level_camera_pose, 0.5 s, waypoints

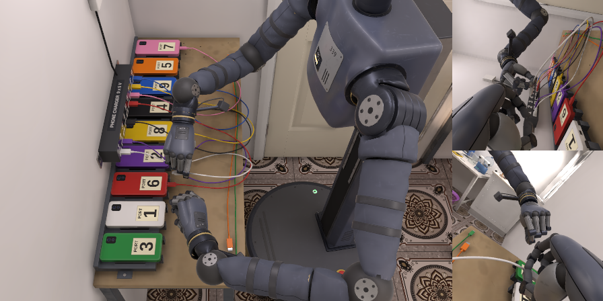R -105 990 619, -7 91 -41, -3 -41 -91, 0, tips 18 40 107, 20 53 108, 7 45 63, -10 43 55, -22 42 50. L -120 990 519, -64 62 45, -18 46 -87, 0, tips 17 -36 106, 18 -58 108, 6 -43 74, -10 -40 66, -21 -39 60. Base. Camera 1144, 0 82 58, 100 0 0
R474747405493591459497459409000t500500500i500500500m500500500r500500500l500500500 L470747380436562545482546413000t500500500i500500500m500500500r500500500l500500500 B500500500

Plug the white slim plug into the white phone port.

R473748405t501511493i501490493 L470748380436562545482546413000m500499501r500500499 B512500526
